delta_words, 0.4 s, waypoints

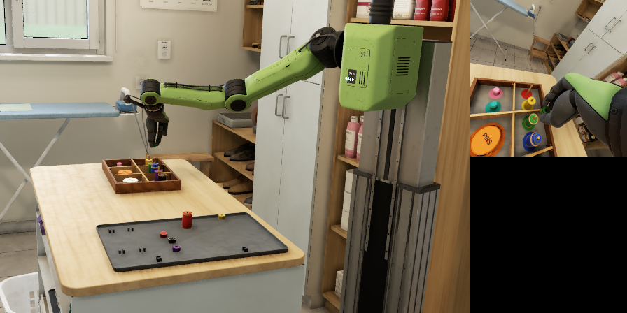R -265 447 1979, -5 100 2, 22 -1 98, 15, tips 16 29 125, 24 58 126, 7 59 125, -10 42 59. Base. Camera 574, 1 24 97, 100 -5 0

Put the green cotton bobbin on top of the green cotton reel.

R down 34 tipaway 0 close 14t501506499i500495498m500498499r500500500 B500500499
